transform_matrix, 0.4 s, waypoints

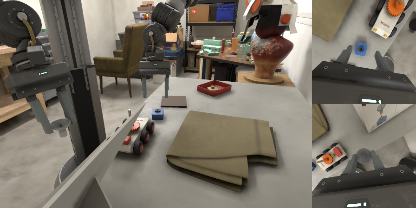R 653 -190 159, 33 12 -94, 32 -95 0, 42. L 509 149 92, 29 -20 -94, -58 -81 0, 68. Base. Camera 1083 -215 373, -76 49 -42, 55 84 -3
right matrix: 0.886 0.321 0.334 0.653 0.299 -0.947 0.116 -0.190 0.353 -0.003 -0.935 0.159; gripper: 0.042
left matrix: 0.761 -0.582 0.288 0.509 -0.545 -0.813 -0.204 0.149 0.353 -0.002 -0.936 0.092; gripper: 0.068
base: 0.000 0.000 0.000

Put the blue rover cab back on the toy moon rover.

right matrix: 0.886 0.320 0.334 0.654 0.299 -0.947 0.116 -0.190 0.354 -0.003 -0.935 0.160; gripper: 0.032
left matrix: 0.750 -0.598 0.283 0.496 -0.560 -0.802 -0.208 0.167 0.352 -0.002 -0.936 0.072
